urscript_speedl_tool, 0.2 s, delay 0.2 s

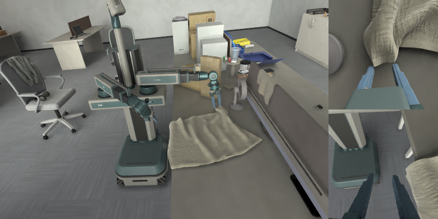R -162 775 1114, 14 82 55, 97 0 -25, 37. L 319 814 1289, 12 98 -17, -93 4 -38, 38. Camera 848, -6 53 85, 99 10 0

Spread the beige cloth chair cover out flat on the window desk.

speedl(in_tool([0.000, 0.000, 0.000, 0.00, 0.00, 0.00]), a=5) # right
rq_move(137) # right
speedl(in_tool([0.002, -0.020, 0.015, -0.07, -0.45, -0.37]), a=5) # left
rq_move(134) # left
